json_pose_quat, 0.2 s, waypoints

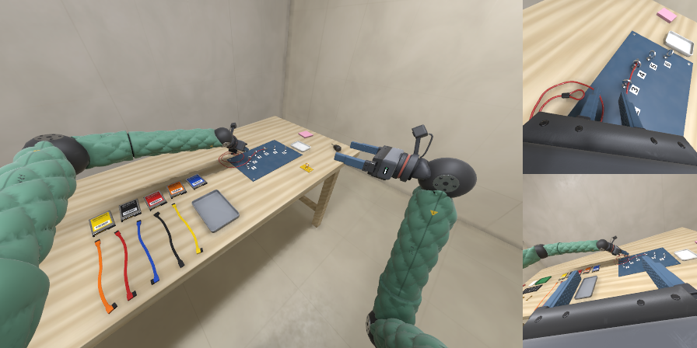R 582 -240 310, 66 74 -8, 73 -67 -12, 110. L 995 114 69, 65 -35 -67, -48 -88 0, 34. Camera 147 3 574, 78 1 -63, 1 -100 0
{"right": {"position": [0.582, -0.240, 0.310], "rotation": [0.312, -0.689, -0.260, -0.600], "gripper": 0.110}, "left": {"position": [0.995, 0.114, 0.069], "rotation": [0.098, 0.885, -0.226, 0.395], "gripper": 0.034}}

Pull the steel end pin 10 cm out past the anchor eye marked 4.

{"right": {"position": [0.583, -0.240, 0.309]}, "left": {"position": [1.017, 0.079, 0.076], "rotation": [0.105, 0.885, -0.260, 0.372]}}
